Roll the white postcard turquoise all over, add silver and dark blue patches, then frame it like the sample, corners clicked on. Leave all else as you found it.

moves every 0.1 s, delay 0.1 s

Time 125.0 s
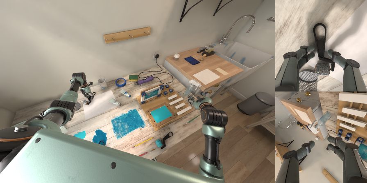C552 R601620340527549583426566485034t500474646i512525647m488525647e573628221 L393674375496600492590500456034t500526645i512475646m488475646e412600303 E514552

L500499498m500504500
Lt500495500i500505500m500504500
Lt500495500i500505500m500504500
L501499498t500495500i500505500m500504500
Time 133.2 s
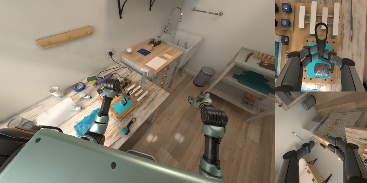C552 R601620340527549583426566485034t500474646i512525647m488525647e573628221 L482652359525592528572502431012t500515644i512484646m488487646e448627271 E514552

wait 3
Lt500474486i500524489m500525487
hold
L499499500
hold
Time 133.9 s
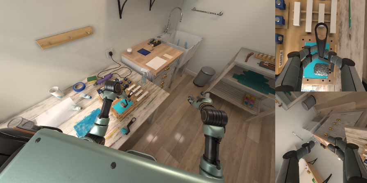C552 R601620340527549583426566485034t500474646i512525647m488525647e573628221 L482654357526593527571500430012t500515644i512484646m488487646e448627270 E514552

hold
hold
L498509499500497500500
L498519499501494499500
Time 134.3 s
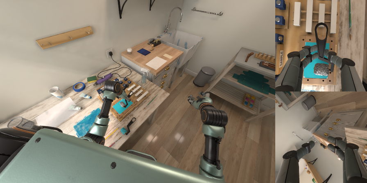C552 R601620340527549583426566485034t500474646i512525647m488525647e573628221 L482655357526593527572500431012t500515644i512484646m488487646e447627269 E514552

L499522499501495499500
L499517499
L497512496500499500500
L493507492
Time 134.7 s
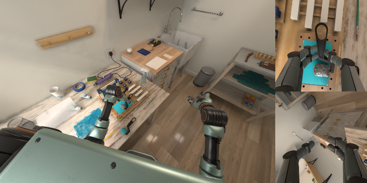C552 R601620340527549583426566485034t500474646i512525647m488525647e573628221 L482663357525592529575500434012t500515644i512484646m488488646e447628266 E514552

L489503488
L487501486
L490500488
L494500493
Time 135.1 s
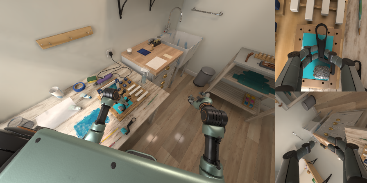C552 R601620340527549583426566485034t500474646i512525647m488525647e573628222 L477664353525592529576500435012t500515645i512484646m488488645e443628262 E514552

L503500502
L510500510
L513500513
L511500510
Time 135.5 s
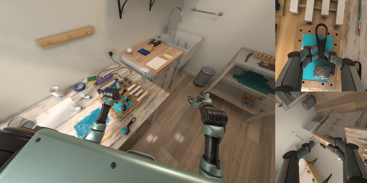C552 R601620340527549583426566485034t500474646i512525647m488525647e573628222 L480664356525593529576500435012t500515645i512484646m488488645e445628264 E514552

L502500501t500473486m500523489
L492500492
L487499486
L487499486
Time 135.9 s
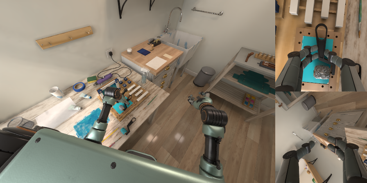C552 R601620340527549583426566485034t500474646i512525647m488525647e573628221 L479664355525592529576500435012t500515645i512484646m488488645e445628264 E514552

hold
L501501501
L508500508
L512499512
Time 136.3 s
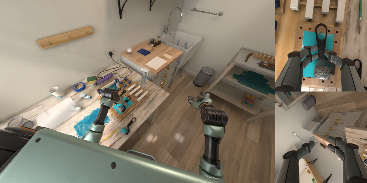C552 R601620340527549583426566485034t500474646i512525647m488525647e573628222 L477664353525592529576500435012t500515645i512484646m488488645e441628261 E514552

L512497511
L509495508
L504489503
L500484501
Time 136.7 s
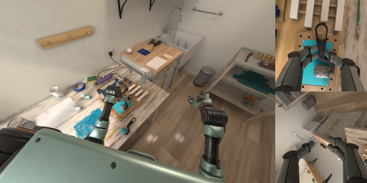C552 R601620340527549583426566485034t500474646i512525647m488525647e573628221 L482662357525593529576500435012t500515645i512484646m488488645e448628266 E514552

L500488508
L503495517
L506500528
L507501536
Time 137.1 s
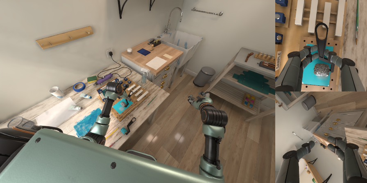C552 R601620340527549583426566485034t500474646i512525647m488525647e573628222 L483659365525592529576500435012t500515645i512484646m488488646e449626274 E514552

L506501534
L505501527
L503505515
L501509506
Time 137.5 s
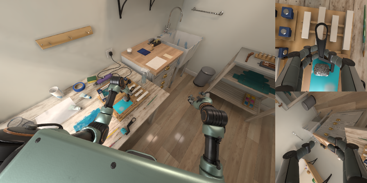C552 R601620340527549583426566485034t500474646i512525647m488525647e573628221 L485661377525592529576500435012t500515645i512484646m488488646e452622284 E514552

L498509498
L494506493
L490503489
L487502486
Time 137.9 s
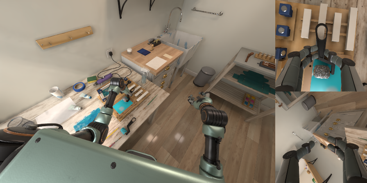C552 R601620340527549583426566485034t500474646i512525647m488525647e573628221 L484664375525592529576500435012t500515645i512484646m488488645e451623283 E514552

L489501488
L493501492
L501500501
L509500509
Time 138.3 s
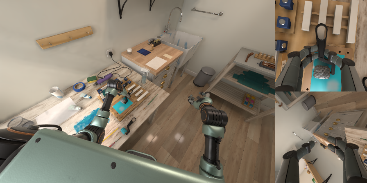C552 R601620340527549583426566485034t500474646i512525647m488525647e573628222 L481664372525592529576500435012t500515645i512484646m488488645e447624280 E514552

L513500513
L512500511
L503500501
L493499492
